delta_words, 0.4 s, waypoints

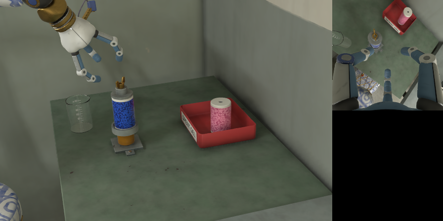R -180 414 1135, 45 82 35, 50 9 -86, 69, tips 0 -43 147, 37 21 147, -37 21 147. Camera 706, -2 44 90, 100 5 0

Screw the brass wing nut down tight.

done
